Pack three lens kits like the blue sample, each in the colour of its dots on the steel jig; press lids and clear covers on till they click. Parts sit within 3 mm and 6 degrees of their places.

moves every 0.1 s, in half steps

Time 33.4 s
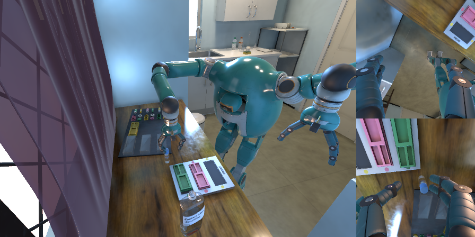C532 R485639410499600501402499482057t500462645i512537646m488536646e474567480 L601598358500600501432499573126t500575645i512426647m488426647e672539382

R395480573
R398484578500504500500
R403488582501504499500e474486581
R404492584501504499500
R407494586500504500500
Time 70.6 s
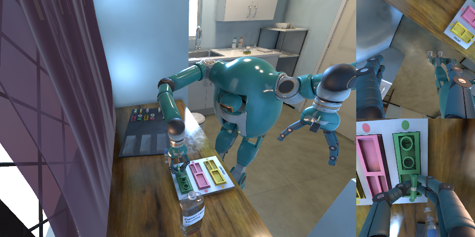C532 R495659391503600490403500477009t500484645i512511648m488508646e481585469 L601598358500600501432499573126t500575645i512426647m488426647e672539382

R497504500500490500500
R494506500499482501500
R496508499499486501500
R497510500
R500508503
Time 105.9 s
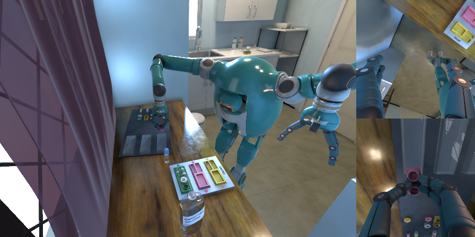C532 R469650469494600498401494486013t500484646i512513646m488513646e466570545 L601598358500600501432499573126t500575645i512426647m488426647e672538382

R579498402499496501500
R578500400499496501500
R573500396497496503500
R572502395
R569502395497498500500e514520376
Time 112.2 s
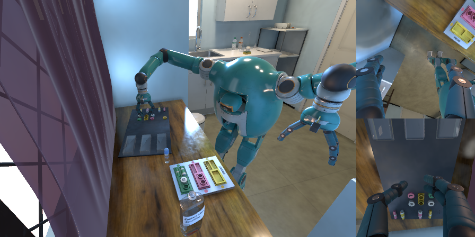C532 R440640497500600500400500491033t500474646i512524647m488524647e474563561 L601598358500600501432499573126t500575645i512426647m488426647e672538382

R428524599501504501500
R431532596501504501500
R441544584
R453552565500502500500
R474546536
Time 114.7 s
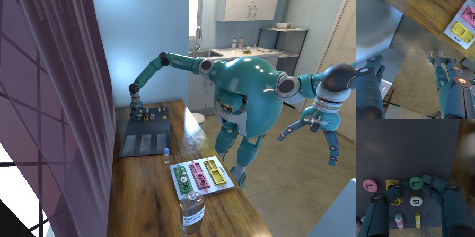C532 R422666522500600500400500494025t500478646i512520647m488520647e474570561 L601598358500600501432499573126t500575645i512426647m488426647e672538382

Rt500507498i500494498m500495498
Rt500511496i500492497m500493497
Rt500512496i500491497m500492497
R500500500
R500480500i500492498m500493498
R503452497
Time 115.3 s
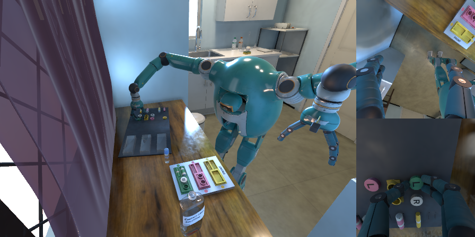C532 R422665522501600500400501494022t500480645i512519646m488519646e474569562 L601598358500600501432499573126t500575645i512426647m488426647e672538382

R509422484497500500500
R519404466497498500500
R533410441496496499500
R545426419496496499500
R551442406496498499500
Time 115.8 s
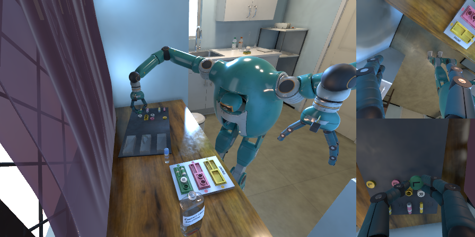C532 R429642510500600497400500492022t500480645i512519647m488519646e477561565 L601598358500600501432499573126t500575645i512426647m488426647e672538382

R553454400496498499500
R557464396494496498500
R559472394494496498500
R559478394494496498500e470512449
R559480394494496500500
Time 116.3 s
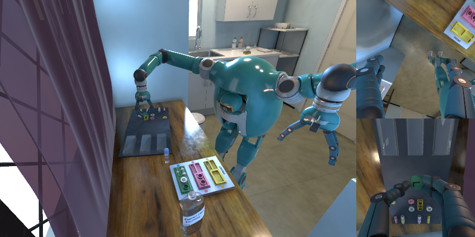C532 R445633481501600493401500489022t500480645i512519647m488519646e471564555 L601598358500600501432499573126t500575645i512426647m488426647e672538382

R559484392494496500500
R560490393494498498500
R559492392494498498500
R560494393494496498500e479514409
R560498390493496499500
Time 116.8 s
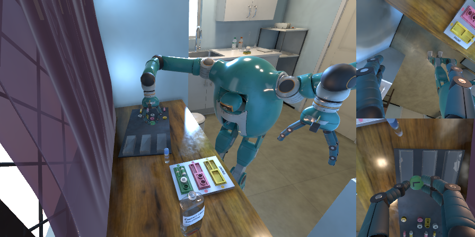C532 R461630451502599488401501486022t500480645i512519647m488519646e464569533 L601598358500600501432499573126t500575645i512426647m488426647e672538382

R560500390493496499500
R559502392493496499500
R560508393494496500500
R560512393494498500500
R560514393493498499500
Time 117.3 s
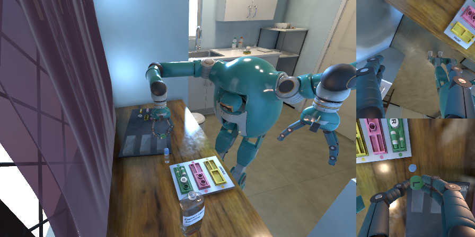C532 R476631424503599483402500483022t500480645i512519647m488519646e464575505 L601598358500600500432499573126t500575645i512426647m488426647e672538382

R557518393493496499500
R557524393493496499500e535514400
R557530396493496499500
R556536397
R555546402494498500500
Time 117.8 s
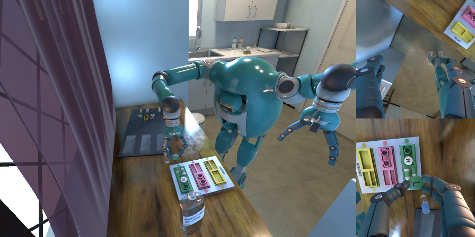C532 R494638392505598479402501480022t500480645i512519647m488519646e475580477 L601598358500600500432499573126t500575645i512426647m488426647e672538382

R551558409493496499500
R540570428493496499500
R527574449
R513558474496498499500
R502538491
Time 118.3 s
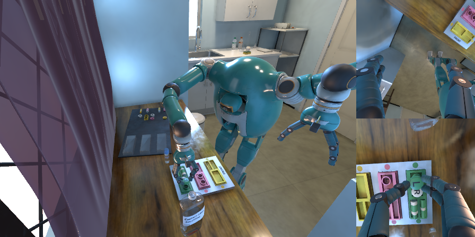C532 R504656374507597475403501477022t500480645i512519647m488519646e488590462 L601598357500600501432499573126t500575645i512426647m488426647e672538382

R499520499
R500510500499500501500
hold
hold
hold
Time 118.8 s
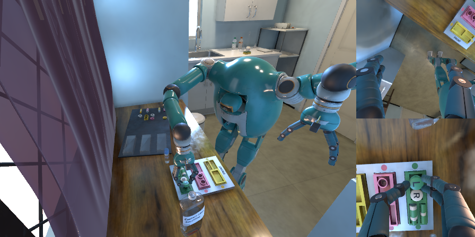C532 R504658374507596474403501477022t500480645i512519647m488519646e489592463 L601598358500600501432499573126t500575645i512426647m488426647e672538382

R499506501500504500500
R500514500500506500500
R501512499
R502504494504502501500
R499502492516502503500
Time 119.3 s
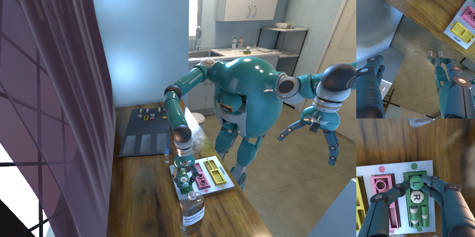C532 R504661373505597477402501480022t500480645i512519647m488519646e490593461 L601598358500600501432499573126t500575645i512426647m488426647e672538382

R502500491527500508500
R502500494527500508500
R501502496522500506500
R500504497519500506500
R501502499516500506500
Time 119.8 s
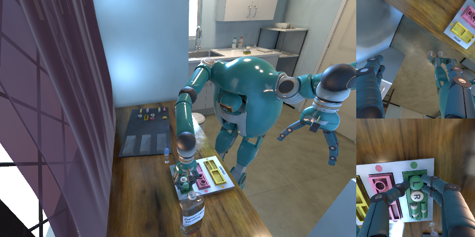C532 R504661373501600499402500480022t500480645i512519647m488519646e509590448 L601598358500600501432499573126t500575645i512426647m488426647e672538382

R501502499509500502500
R500504500
hold
hold
hold
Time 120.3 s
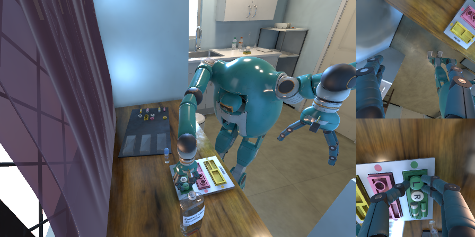C532 R505662373501600501402501480022t500480645i512519647m488519646e516590445 L601598358500600501432499573126t500575645i512426647m488426647e672538382

R500502500
Rt500507498i500493498m500494499
Rt500502499i500498499m500498499
Rt500499500i500501500m500501500
Rt500498500i500502500m500502500
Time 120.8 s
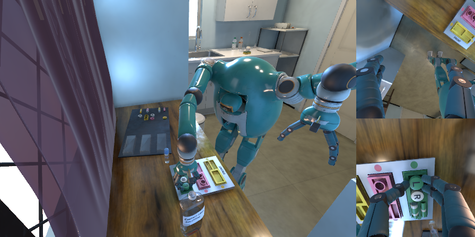C532 R505662373500600501402501480024t500479645i512520647m488520647e516590445 L601598358500600501432499573126t500575645i512426647m488426647e672538382

Rt500497500i500503500m500503500
Ri500503500m500503500
R500502500t500498500i500503500
Rm500503500
R500500500i500503500
R500488500
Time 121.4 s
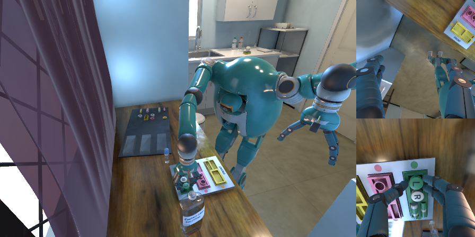C532 R505662373500600501402501480030t500476645i512523646m488523646e516590445 L601598358500600501432499573126t500575645i512426647m488426647e672538382

R500478500i500502501
R500480500
R500490500501500499500i500499500m500499500
hold
hold
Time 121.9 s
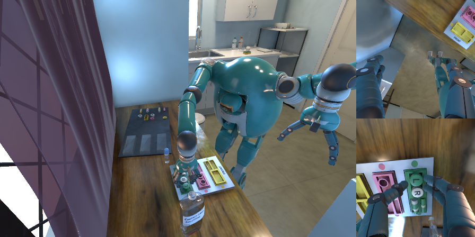C532 R505658373501600502402501480031t500476645i512524647m488523646e515588445 L601598358500600501432499573126t500575645i512426647m488426647e672538382

hold
R517500505
R534500506
R524504506
R510508501
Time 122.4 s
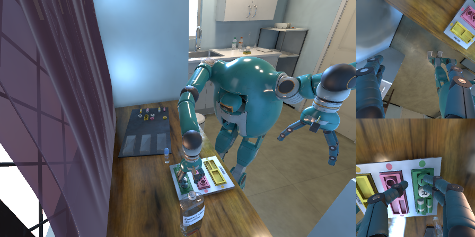C532 R509658374500600502402501480031t500476645i512524647m488523646e511588447 L601598358500600501432499573126t500575645i512426647m488426647e672538382

R503516500
R501520501
R501522501
R501522501m500502501
R503506503
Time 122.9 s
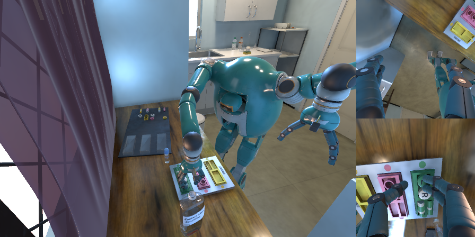C532 R509660374499600501402500480029t500476645i512522645m488521645e512589447 L601598358500600501432499573126t500575645i512426647m488426647e672538382

R501490501i500502502m500503502
R483488498
R467490495
R476496497
R490498499m500499500
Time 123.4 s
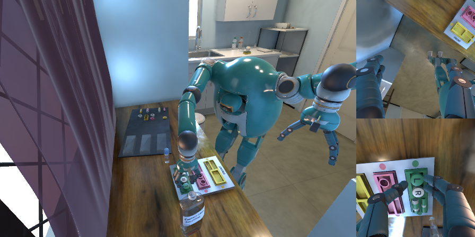C532 R505658373501600502402501480032t500476645i512524647m488524647e514588446 L601598358500600501432499573126t500575645i512426647m488426647e672538382

Ri500499499
hold
hold
R496476504500510500500
R494452510500520500500t500504500i500496500m500495499
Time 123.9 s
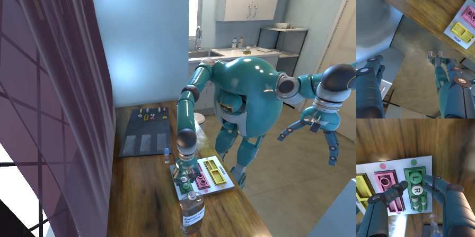C532 R504654374501600502401501485030t500476645i512523646m488523647e512587446 L601598357500600501432499573126t500575645i512426647m488426647e672538382

R488442529500528500500t500505500
R482444548500534500500t500502500i500499500m500499500
R473442561500540500500t500503499i500498500m500497500
R464444580500546497500t500501500i500501500m500501500
R458448599500554497500t500504499i500497499m500497499
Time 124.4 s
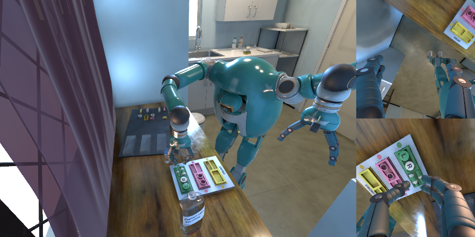C532 R497638390500600500402500522022t500481645i512520646m488520646e488579461 L601598357499600501432499573126t500575645i512426647m488426647e672538382

R456456610501556499500t500507498i500495499m500495499
R455464615503556500500t500509497i500493498m500493498
R456472616501558499500t500497501i500500501m500501501
R458476617501558499500
R461482620501556499500
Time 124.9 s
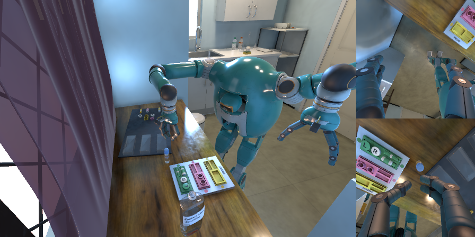C532 R485629421499600500427499569018t500482645i512517646m488518646e468573491 L601598358499600501432499573126t500575645i512426647m488426647e672538382

R462484621501556499500
R464486623503556497500i500501500
R465490621503556497500
R468492621501558499500
R471494624501558499500
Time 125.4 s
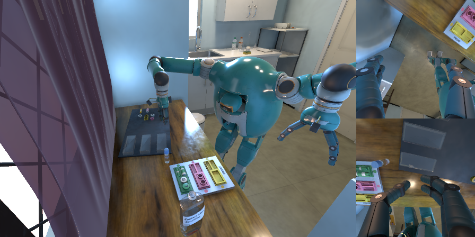C532 R475626455499600500473500596021t500481645i512518647m488518647e463568525 L601598358499600501432499573126t500575645i512426647m488426647e672538382

R473498623501556499500
R476500623503556500500
R481502624501556499500
R482504626501556499500
R483508624501554499500
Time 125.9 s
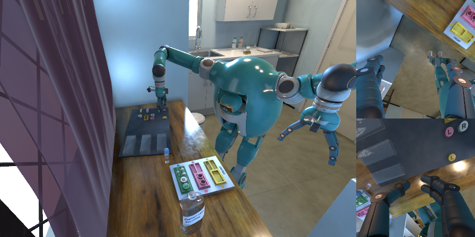C532 R469626489499600500526500596021t500481645i512518647m488518647e475559560 L601598358499600501432499573126t500575645i512426647m488426647e672538382

R486510624500554500500
R489512624500556500500
R491514625500556500500e598454571
R493520625501556499500e593460555
R496524622501556499500e587462540
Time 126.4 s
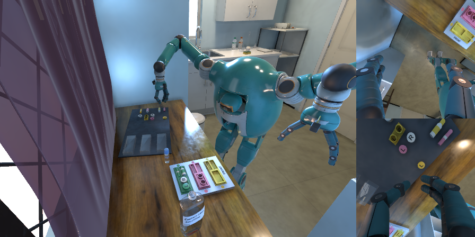C532 R467630521500600500568500573021t500481645i512518647m488518647e501545582 L601598358499600501432499573126t500575645i512426647m488426647e672538382

R496530622501556501500e578464526
R499536619501556501500e565472517
R501548616500556500500e545480510
R502560606500554500500e523490504
R499568582501548501500e494502498
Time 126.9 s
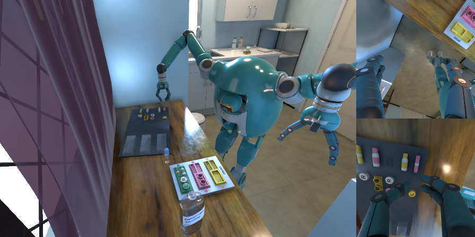C532 R467644555500600501597500524021t500481645i512518647m488518647e516538586 L601598358500600501432499573126t500575645i512426647m488426647e672538382

R501572557503540500500e474510493
R500554527501526499500
R501534508500512500500
R500516500
R500508500
